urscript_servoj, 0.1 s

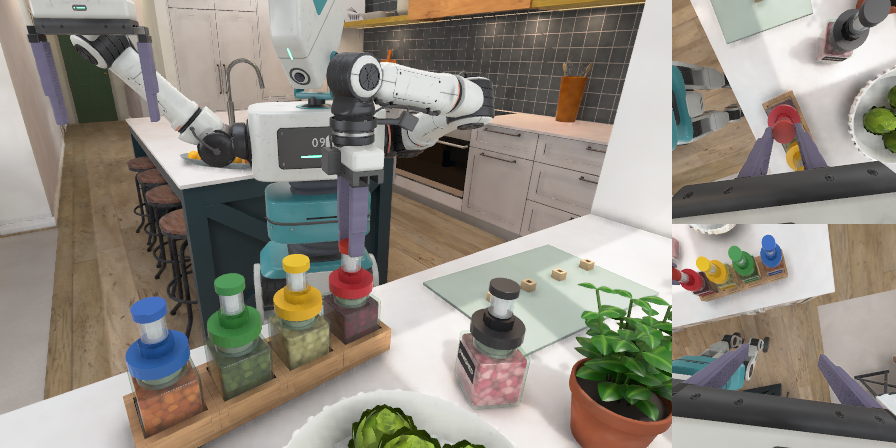R joints -5 136 34 80 -43 115 -162, 342 -378 409, 0 0 -100, 0 -100 0, 128. L joints 112 6 -90 68 -70 100 -18, 482 -5 212, 0 -1 -100, 99 14 0, 40. Torso joints 391. Base. Camera 1067 -139 500, -91 17 -39, 18 98 0
servoj([-0.0850, 2.3793, 0.5909, 1.4017, -0.7542, 2.0155, -2.8256]) # right
rq_move(0) # right
servoj([1.9555, 0.1031, -1.5696, 1.1941, -1.2230, 1.7420, -0.3119]) # left
rq_move(176) # left
set_torso([0.391])
set_base([0.000, 0.000, 0.0000])

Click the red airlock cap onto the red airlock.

servoj([-0.0851, 2.3789, 0.5909, 1.4026, -0.7544, 2.0148, -2.8252]) # right
servoj([1.9533, 0.1027, -1.5711, 1.1940, -1.2243, 1.7398, -0.3120]) # left
rq_move(148) # left
set_base([0.000, 0.000, -0.0003])
